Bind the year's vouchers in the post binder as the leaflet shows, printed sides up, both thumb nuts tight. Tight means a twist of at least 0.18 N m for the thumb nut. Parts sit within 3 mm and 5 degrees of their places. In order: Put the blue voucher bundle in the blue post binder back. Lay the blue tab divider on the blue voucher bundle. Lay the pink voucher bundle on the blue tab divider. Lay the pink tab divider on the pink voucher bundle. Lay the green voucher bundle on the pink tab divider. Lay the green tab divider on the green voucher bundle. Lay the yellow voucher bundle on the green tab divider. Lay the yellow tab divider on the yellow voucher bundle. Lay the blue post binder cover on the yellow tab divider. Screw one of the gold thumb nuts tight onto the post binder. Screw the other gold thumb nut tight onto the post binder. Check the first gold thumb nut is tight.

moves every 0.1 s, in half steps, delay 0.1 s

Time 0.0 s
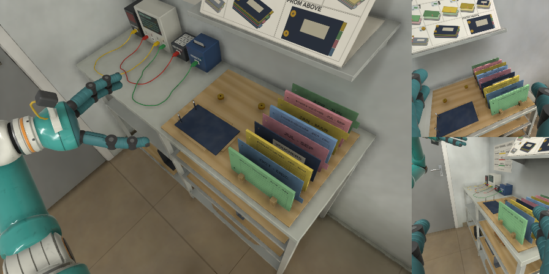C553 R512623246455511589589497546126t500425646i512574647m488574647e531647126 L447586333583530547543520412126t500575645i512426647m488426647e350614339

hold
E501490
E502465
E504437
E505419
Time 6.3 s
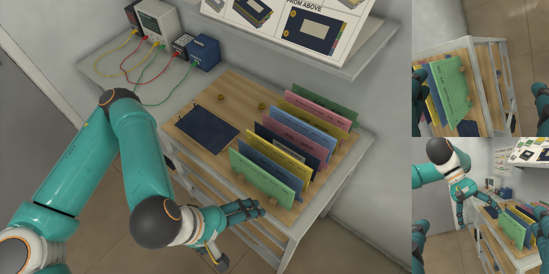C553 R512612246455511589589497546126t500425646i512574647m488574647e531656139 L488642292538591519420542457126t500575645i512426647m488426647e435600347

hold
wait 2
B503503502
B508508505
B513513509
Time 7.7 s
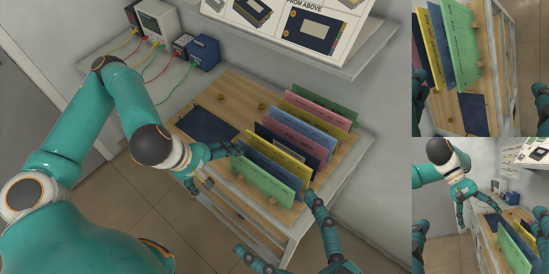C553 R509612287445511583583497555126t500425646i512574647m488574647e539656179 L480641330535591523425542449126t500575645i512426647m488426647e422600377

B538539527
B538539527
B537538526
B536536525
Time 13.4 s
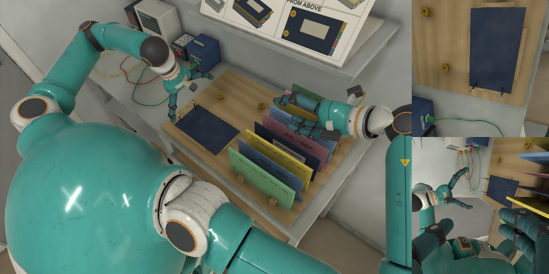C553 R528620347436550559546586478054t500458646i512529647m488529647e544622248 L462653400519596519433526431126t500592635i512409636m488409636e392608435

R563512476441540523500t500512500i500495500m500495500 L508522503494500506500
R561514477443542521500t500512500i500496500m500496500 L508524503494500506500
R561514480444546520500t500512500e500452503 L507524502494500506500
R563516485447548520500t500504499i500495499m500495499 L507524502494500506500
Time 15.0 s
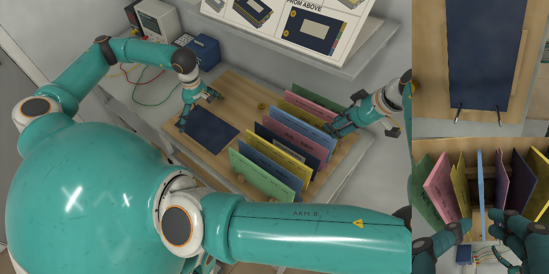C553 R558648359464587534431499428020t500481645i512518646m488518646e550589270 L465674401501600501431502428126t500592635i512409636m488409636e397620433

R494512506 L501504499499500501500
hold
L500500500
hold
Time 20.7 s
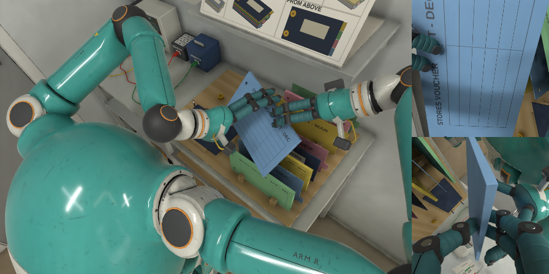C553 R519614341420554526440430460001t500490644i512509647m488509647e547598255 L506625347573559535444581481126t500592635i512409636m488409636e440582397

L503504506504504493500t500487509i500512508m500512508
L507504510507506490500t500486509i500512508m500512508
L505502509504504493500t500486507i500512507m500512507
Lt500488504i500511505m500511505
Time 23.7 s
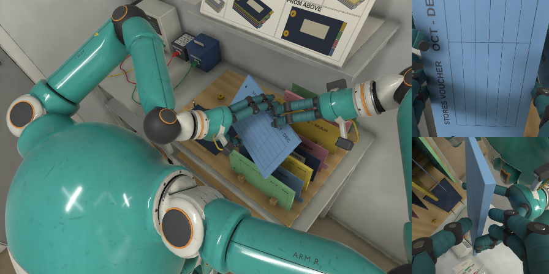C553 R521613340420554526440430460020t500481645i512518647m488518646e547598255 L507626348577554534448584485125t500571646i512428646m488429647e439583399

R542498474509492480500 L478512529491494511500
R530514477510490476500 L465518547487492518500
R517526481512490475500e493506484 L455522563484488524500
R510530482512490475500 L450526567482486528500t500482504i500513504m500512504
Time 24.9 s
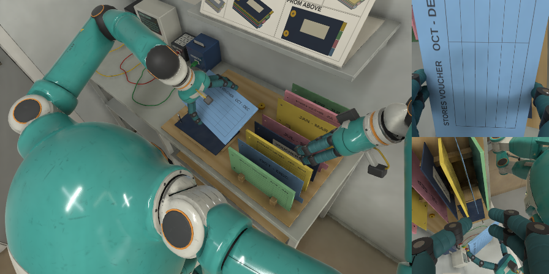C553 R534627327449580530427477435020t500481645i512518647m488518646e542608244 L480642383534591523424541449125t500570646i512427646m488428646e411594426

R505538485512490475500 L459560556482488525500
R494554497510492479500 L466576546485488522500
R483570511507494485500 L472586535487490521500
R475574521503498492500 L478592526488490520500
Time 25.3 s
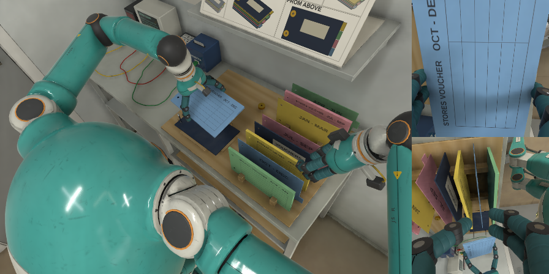C553 R534636325461586534429496430020t500481645i512518647m488518646e538616239 L471655395514598513424519438125t500570646i512427646m488428646e402602432

R472570526 L482590522491492517500t500483504i500513504m500512504
R477554522 L487570515493494513500
R484536515 L490546510494496508500
R493518507 L496520504t500482504m500513504
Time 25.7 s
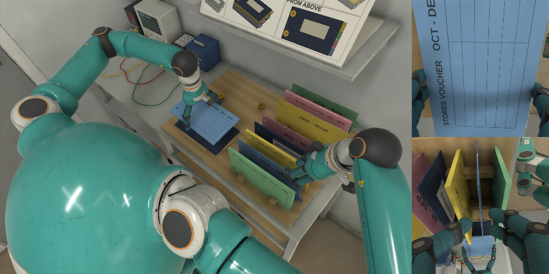C553 R529651330464586535430500429020t500481645i512518647m488518646e537618238 L467673400501600506426505433126t500570646i512427646m488428646e400613433

L499506501t500481504i500514504m500514504
hold
hold
hold
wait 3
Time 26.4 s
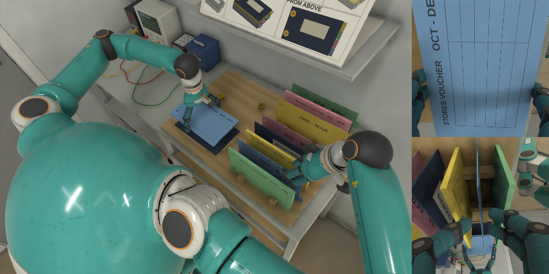C553 R528653331464586535430500429020t500481645i512518647m488518646e537618238 L466676400499600505427503432126t500570646i512427646m488428647e400615433

R488514511t500505500i500494499m500496500e504488502 L501500499497498497500
R478530521e510486510 L501502499497498494500
R480534519t500505500m500496500 L500506500
R484528515501498499500t500503499m500499500 L500510500499500499500
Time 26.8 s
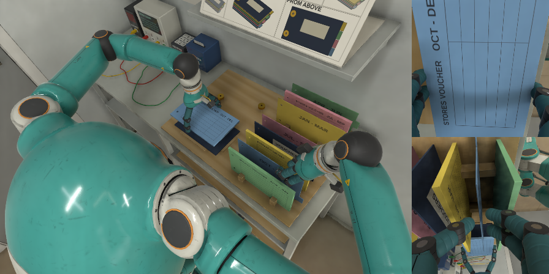C553 R525657333464586535430500429012t500485645i512514647m488515646e538617239 L466677400502600504427504431126t500570646i512427646m488428647e399615433

R491522511t500507497i500494498m500495498 L499512499
R494518508t500502500i500499500m500499500 L499514499
R496516507t500504499i500497499m500497499 L500520500
R496512504t500497502i500503501m500501501 L500526500
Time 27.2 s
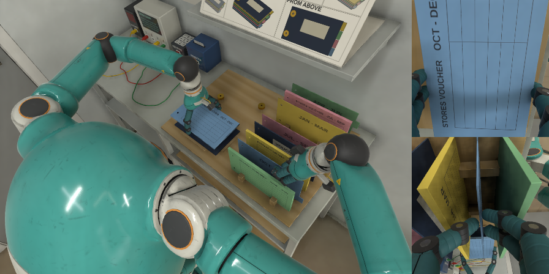C553 R524662336464586535430500428005t500489644i512510646m488512646e540616241 L466680400502600503427503431125t500570646i512427646m488428647e398617433

R497506503t500497501 L500528500
L501528499
Ri500503501 L501530499t500480505i500513504
L501530499
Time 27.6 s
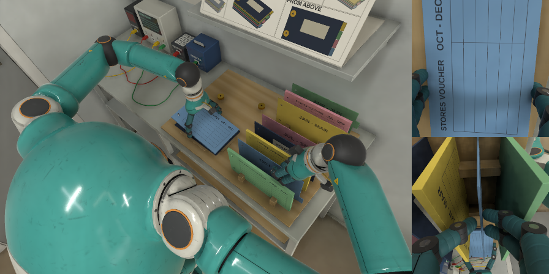C553 R523663336464586535430500428008t500487645i512511646m488512646e540616241 L466686400502600503427503431125t500570646i512427646m488428647e398620433

Ri500503501 L500518500
Ri500503501 L500506500t500479504i500515504m500515504
hold
Lt500478504
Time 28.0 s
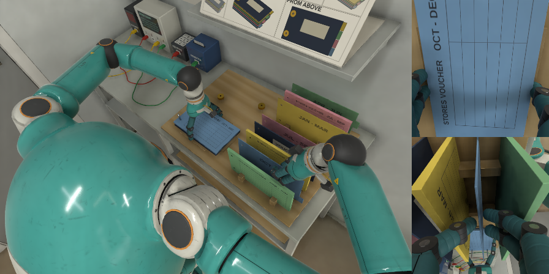C553 R523663336464586535430500428008t500487645i512512646m488512646e540616241 L466689400502600503427503431125t500570647i512427646m488428647e398622432

Rt500504500i500498501m500497500 Lt500484503i500512503m500512503
R499500496500502500500t500505500i500496500m500496500 L500502500t500495501i500504501m500504501
Rt500505500i500495500m500496500 L500504500t500501500i500499500m500499500
R499500499499502499500t500505500i500494500m500496500 Lt500502501i500498500m500498500
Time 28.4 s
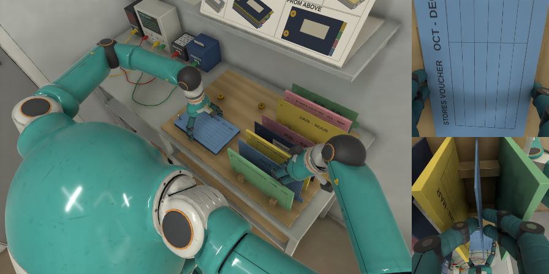C553 R523663336464586535430500429002t500490645i512509647m488510646e540616241 L466689400502600502427503431126t500570646i512426646m488427646e398623432

Rt500501500i500499500m500496500 L500498500t500503500i500497499m500497499
R500500500500500500500m500495500 L500484500t500504499i500496498m500496498
Rt500512494i500490495m500492496 L500468497501500499500t500515491i500489493m500489493
Rt500524486i500481490m500485491 L502446493503502494500t500519488i500486491m500485490
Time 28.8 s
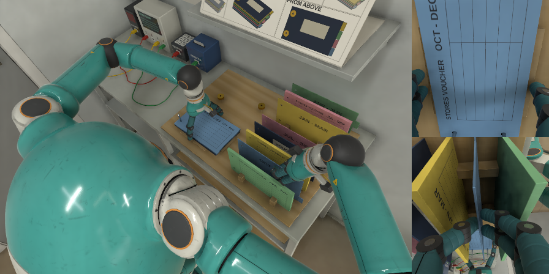C553 R523663336465587535430500429000t500491646i512508647m488507647e540616241 L466686400502600503427503431126t500574646i512422644m488423645e399622432

Rt500531479i500475486m500478487 L505432487506504492500
Ri500476487 L509428478509506489500
Rt500529481 L513430471512508483500
Rt500528481 L514436465513508482500
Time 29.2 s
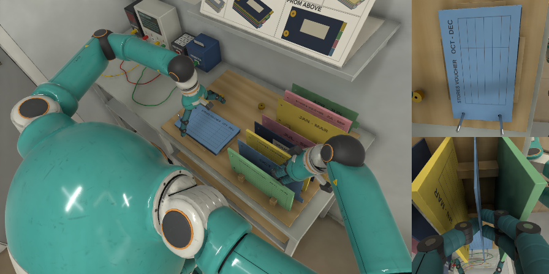C553 R523663336465587535430500429000t500494644i512506646m488507646e540616241 L468672397509599508426512434126t500592635i512410636m488410636e399615433

R500496500 L515438464515508481500
R500478500 L516440462515510481500
R500454500 L516442462515510481500
R500426500 L516442462515510481500
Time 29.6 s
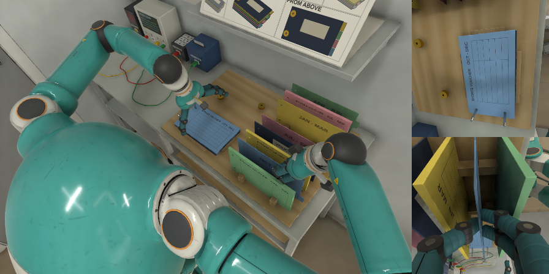C553 R523660336465587535430500429000t500494644i512506646m488507646e540616241 L471659389525595517424530442126t500592634i512409636m488409636e403607432

R500406500 L518442464516510479500
R499398501 L516442462515510481500
R499396501500500503500 L515440464515510481500
R500400503498502507500 L515440464515510481500
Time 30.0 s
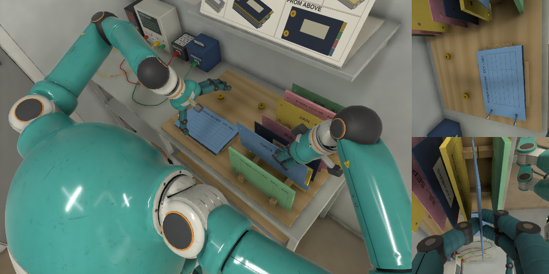C553 R523640336465587535429500429000t500494644i512506646m488507646e542613244 L475646381540588525426547452126t500592634i512409636m488409635e409599429

R498410504494504511500 L515442464516510479500
R497438506488508520500 L516442462516510479500
R497466506487512527500 L518442464515510481500
R498482507485514531500 L516442465515510481500
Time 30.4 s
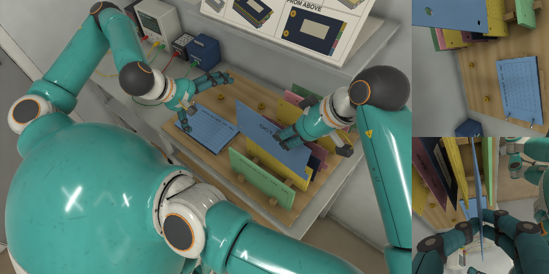C553 R522623337457585532427488433000t500494644i512506646m488507646e545606250 L479633373555577531432563464126t500592634i512409636m488409635e414590424

R498484507485514531500e501478507 L518442464515510481500
R498484507484514529500 L522446460515510481500
R498484507484514529500 L528454457515508481500
R497484506484514529500 L542474454510506485500
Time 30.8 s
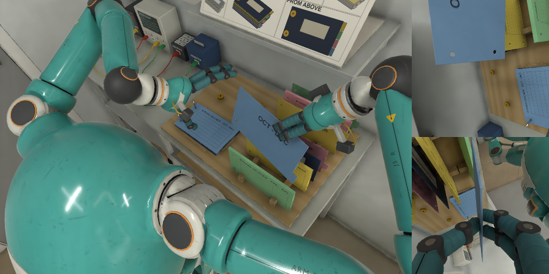C553 R521619338442577528426464444000t500494644i512506646m488507646e546602252 L484620365568565534440576476126t500592634i512409636m488409635e420581417

R497484506487514529500 L552498453507504490500
R497484506487514529500 L556516455
R498484507485514528500 L559526458
R498488504488510522500 L559528460499502499500
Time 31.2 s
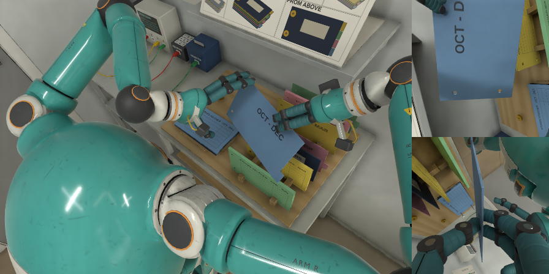C553 R521615339429566526431443457000t500494644i512506646m488507646e547600254 L495620355573559536444581481126t500592634i512409636m488409635e430578407

R497492503493506515500t500527482m500477487 L555528462
R499496501 L545524469
R500500500499502501500 L529516478
R500500500 L513508490
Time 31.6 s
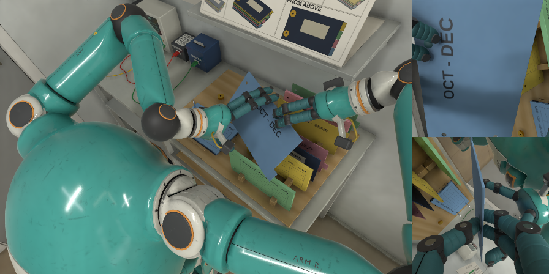C553 R520614340425560526435434462000t500494644i512506646m488507646e547600255 L506626348573559535444581481126t500592634i512409636m488409635e439582398

hold
hold
hold
hold
hold
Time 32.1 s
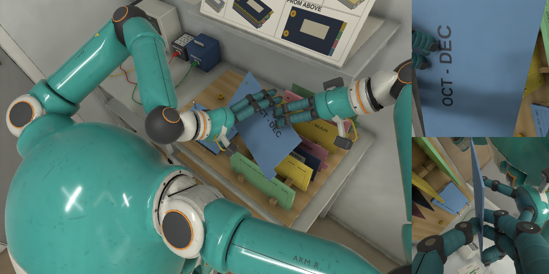C553 R520614340425560526434434463000t500494644i512506646m488507646e547600255 L507626347573558535444581481126t500592634i512409636m488409635e440582397

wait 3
L504500504504500496500t500491506i500509506m500508506
L510500507509502492500t500488508i500513508m500512508
L507500504507502493500t500488508i500512508m500512508
Lt500490507i500511507m500512507
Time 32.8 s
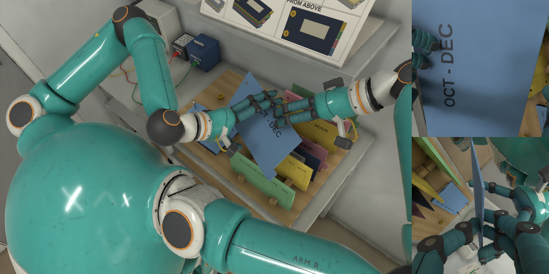C553 R520614340425560526434434463000t500494644i512506646m488507646e547600255 L508626348576554536447584485126t500584640i512418642m488417641e440582397

L500500500t500490504i500510504m500511504
Lt500498500i500502500m500501500
Lt500492502i500508503m500507502
Lt500481505i500517505m500516505
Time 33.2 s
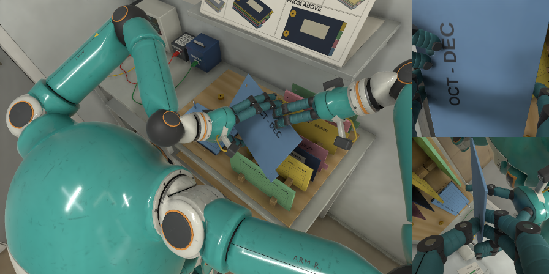C553 R520614340425560526434434463000t500494644i512506646m488507646e547600255 L508626348576554537448584485126t500575645i512424645m488425645e440582397

Lt500470506i500527507m500525507
Lt500478504i500522505m500520505
Lt500476505i500525505m500523505
Lt500485504i500519504m500517504
Lt500493502i500512503m500510503
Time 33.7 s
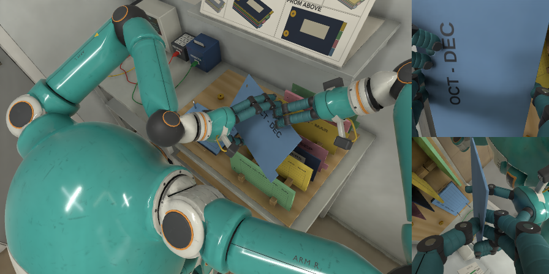C553 R520614340425561526434434463000t500494644i512506646m488506646e547600255 L508626348576554537448584485125t500570647i512427646m488428646e440582397

Lt500497501i500508503m500506502
Rt500521488i500481490m500482490 Lt500498501i500506502m500504501
Rt500507496i500493497m500494497 Lt500498501
Rt500499500i500501500m500501500 Li500506502m500504501
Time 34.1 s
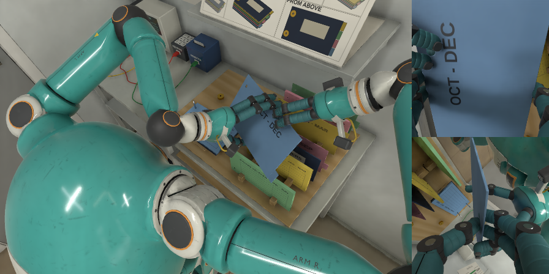C553 R520614340425560526434434463000t500494644i512506646m488507646e547600255 L508626348576554537448584485126t500572646i512427645m488428646e440582397

Rt500498500i500502500m500502500
Rt500498500i500503500m500503500 Lt500496501
Rt500497500i500504500m500504500 Lt500495502
Rt500490500i500509500m500509500
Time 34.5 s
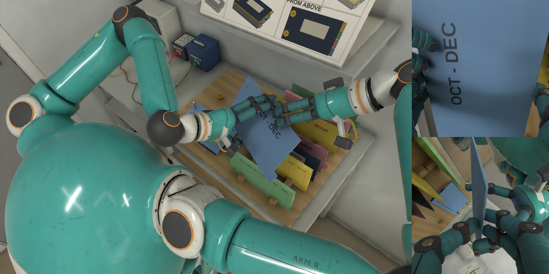C553 R520614340425560526434434463002t500490645i512509647m488509646e547600255 L508626348576554537448584485126t500573646i512427646m488428646e440582397

Lt500496502
Rt500494500
Lt500493502i500506502m500504502
Lt500492503
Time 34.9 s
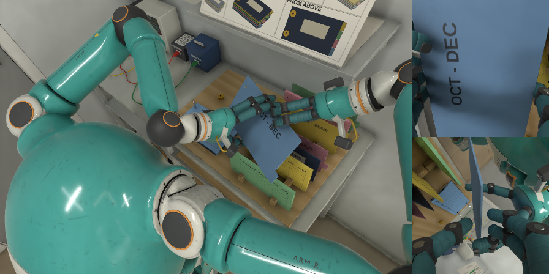C553 R520614340425560526434434463019t500481645i512517647m488517646e547600255 L508626348576554537448584485126t500574646i512428646m488429646e440582397

Lt500491503m500505502
R504498499 Li500507503
R519488493 Lt500490503i500508503m500506502
R536478488503498497500 L497500503i500509503m500507502
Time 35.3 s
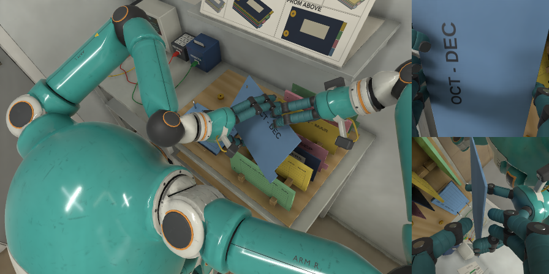C553 R521613339425560526434434463019t500481645i512518647m488518646e547600255 L508626348576554537448584485126t500573646i512427646m488428646e440582397

R551484487509492486500 L490506515497498506500t500489503i500510503m500508502
R561496489513488476500 L478514529493494513500t500489503
R555510494515486472500 L463520549487490518500
R547522497515486469500 L453526561484488524500t500490503m500507502
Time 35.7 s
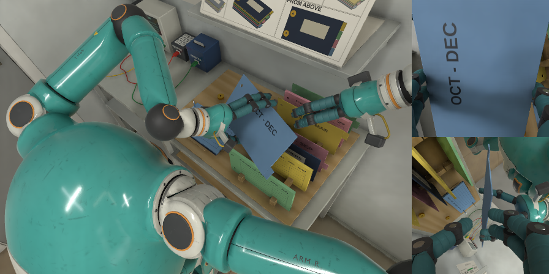C553 R532611337431567527430445454019t500481645i512518647m488518646e547599256 L505628352571560537443580481126t500572646i512428646m488429646e438582400

R541526497515486469500 L449530568481488526500
R541526497515486469500 L449530568480488528500t500492502i500508502m500506502
R541526497515486469500 L449530568481486526500
R541528497518486469500 L447530569482486528500m500505502
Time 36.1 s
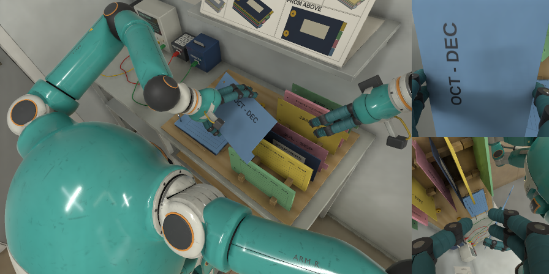C553 R542617336444578528426468441019t500481645i512518647m488518646e548599256 L493635367555577533432564465126t500572646i512428646m488429646e428587413

R541528497518486469500 L449528568482488528500t500493503i500506502m500504502
R544528502516486471500 L450530567481488526500t500494502i500505502m500503501
R552530522513488473500e501488507 L450532567481486526500t500495502
R563532545510492479500 L450538567482486528500t500492502i500506502m500504501
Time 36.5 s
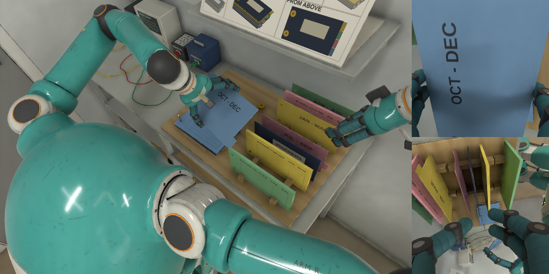C553 R552623337458585534428492431019t500481645i512518647m488518646e547602254 L482642381535590525425543450126t500572646i512427646m488428646e415592424

R565530565506496489500 L455550563482488528500i500507502
R565528579503498494500 L458564557482488525500
R563526584 L466576546485488522500t500494502
R560528584 L471586536487490521500t500495502i500506502
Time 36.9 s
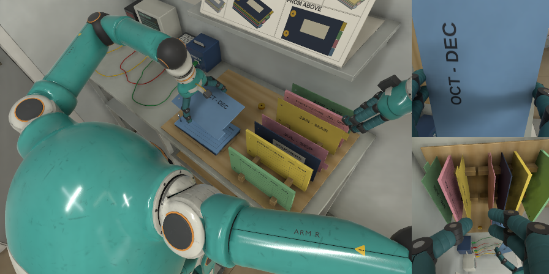C553 R566630351463586535431500428019t500481645i512518647m488518646e549593265 L472654394515598515424521439126t500572646i512427646m488428646e404600430

R548542582 L477592528487492518500m500503501
R531558579 L481592524488492517500t500495502i500505502
R501572565e501502565 L487572515493494513500t500495502
R478580549 L491546508496496507500
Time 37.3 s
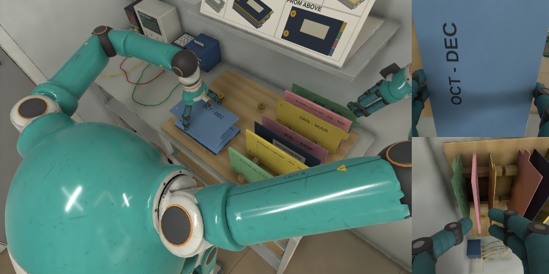C553 R574640368463586535431500428019t500481645i512518647m488518646e549582287 L466674400501600506426505433126t500573646i512427646m488428646e401612432

R472568532 L496520504497498503500t500493503i500506502
R478546521 L499506501t500491503i500507502m500504501
R488522511 L500500500t500490503m500505502
Lt500489503i500509503m500506502
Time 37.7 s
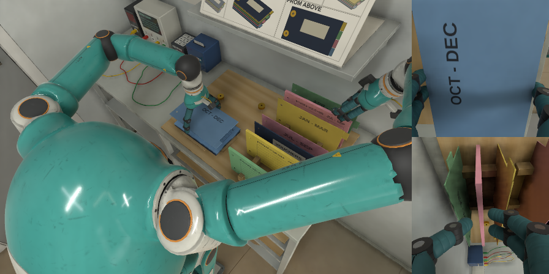C553 R570653374464586535430500428019t500481645i512518647m488518646e550584294 L466678401498600505427502432126t500572646i512427646m488428646e400615432

Lt500490503m500507502
Lt500491502
R499502501t500502501i500498500m500498501 Lt500492502
R487516510499500499500t500502500i500497500m500499500 L503502500499500499500
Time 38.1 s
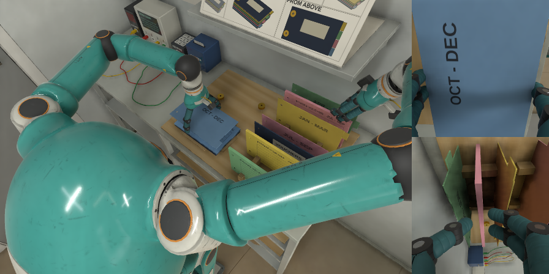C553 R569653375464586536430500428019t500481645i512518647m488518646e550584294 L466678400499600505427502432126t500571646i512427646m488428646e400615432

R478530518497502497500t500502500i500498500m500498500 L504504499497498497500t500492503m500505502
R478532518t500504499i500497499m500497499 L503508500497498497500t500493503i500507502m500504502
R486528514t500501500i500501500m500499500 L500510500t500494502i500506502
R491524511i500501500 L500512500t500492502i500507502
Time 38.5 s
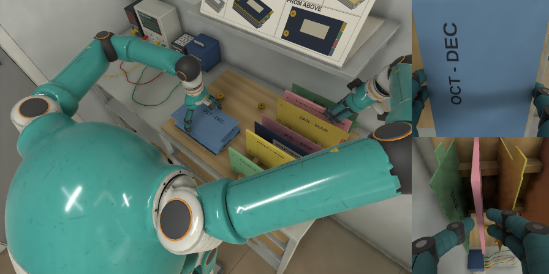C553 R566658378465587535429500429013t500485645i512515646m488515646e550584296 L466679400500600503427502431126t500572646i512427646m488428646e400616433

R496520510i500501500 L500516500t500489503i500509503m500507502
R497514508t500499500 L500524500t500488504i500510503
R497510506 L500530500t500490503
L500532500t500491503i500509503m500506502
